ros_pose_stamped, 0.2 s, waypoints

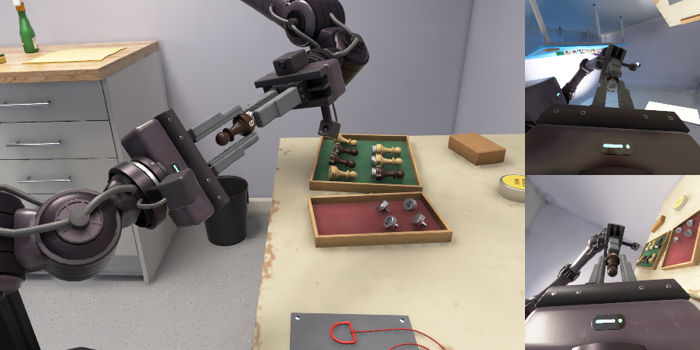R 446 285 193, -8 98 19, 46 20 -87, 26. L 441 316 198, 13 -98 -16, 97 9 24, 19. Camera 803 -10 350, -67 61 -43, 69 72 -5
right_pose: {position: {x: 0.4458, y: 0.2848, z: 0.1929}, orientation: {x: -0.612, y: -0.182, z: -0.156, w: 0.754}}
right_gripper: {position: 0.0256}
left_pose: {position: {x: 0.4409, y: 0.3160, z: 0.1980}, orientation: {x: 0.567, y: 0.507, z: -0.366, w: 0.537}}
left_gripper: {position: 0.0186}

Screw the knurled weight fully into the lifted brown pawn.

right_pose: {position: {x: 0.4451, y: 0.2855, z: 0.1920}, orientation: {x: -0.645, y: -0.033, z: 0.019, w: 0.763}}
right_gripper: {position: 0.0000}
left_pose: {position: {x: 0.4428, y: 0.3162, z: 0.1969}, orientation: {x: 0.670, y: 0.362, z: -0.228, w: 0.607}}
left_gripper: {position: 0.0129}
